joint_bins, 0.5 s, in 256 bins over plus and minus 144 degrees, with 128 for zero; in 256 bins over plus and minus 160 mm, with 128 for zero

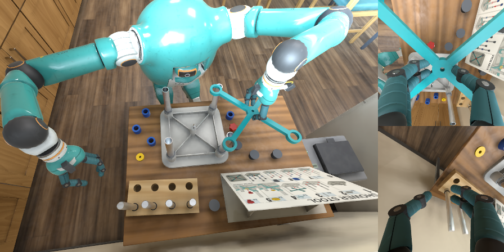R joints 3 92 47 105 97 -88 -92, 460 -476 205, 30 11 -95, -35 94 0, 36, tips 0 -27 145, 12 27 147, -12 27 147. L joints 139 63 -77 106 -66 97 59, 464 104 275, 0 1 -100, 96 -28 0, 40, tips 0 28 145, 12 -29 146, -12 -28 146. Torso joints 314. Base. Camera 667 -246 787, -40 20 -89, 39 92 4

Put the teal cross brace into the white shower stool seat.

128 128 128 128 128 128 128 74 128 128 128 128 128 128 128 128 128 133 113 129 127 131 125 142 50 128 128 128 128 128 128 128 128 128 129 128 128 128
